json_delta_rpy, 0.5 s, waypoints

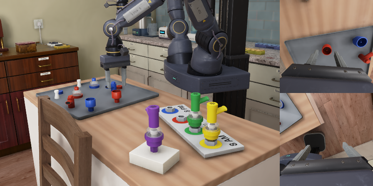R 351 -295 236, 0 0 -100, 0 -100 0, 110. L 501 244 84, 0 0 -100, 98 18 0, 54. Base. Camera 707 1430 421, -24 -92 -30, -97 26 -3

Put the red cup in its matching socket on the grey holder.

{"right": {"position": {"x": -0.1, "y": 0.2, "z": 0.0}}, "left": {"position": {"x": 1.0, "y": 0.0, "z": -41.7}, "rotation": {"roll": 0.1, "pitch": -0.4, "yaw": -0.5}}, "base": {"forward": -0.2, "left": 0.1, "turn_left": 0.0}}
